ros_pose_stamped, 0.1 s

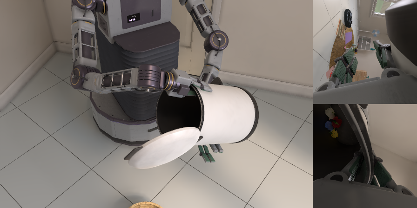R 693 -34 794, 18 88 -44, 2 44 90, 9. L 753 16 443, 99 -16 -2, 8 42 90, 57. Camera 1364 -590 1533, -64 34 -69, 47 88 0
right_pose: {position: {x: 0.6932, y: -0.0339, z: 0.7943}, orientation: {x: 0.058, y: 0.846, z: 0.525, w: 0.070}}
right_gripper: {position: 0.0087}
left_pose: {position: {x: 0.7533, y: 0.0160, z: 0.4433}, orientation: {x: 0.427, y: 0.572, z: 0.326, w: 0.620}}
left_gripper: {position: 0.0568}

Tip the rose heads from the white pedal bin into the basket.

right_pose: {position: {x: 0.7206, y: -0.0657, z: 0.7811}, orientation: {x: 0.075, y: 0.797, z: 0.594, w: 0.078}}
right_gripper: {position: 0.0000}
left_pose: {position: {x: 0.7879, y: 0.0417, z: 0.4455}, orientation: {x: 0.486, y: 0.528, z: 0.352, w: 0.601}}
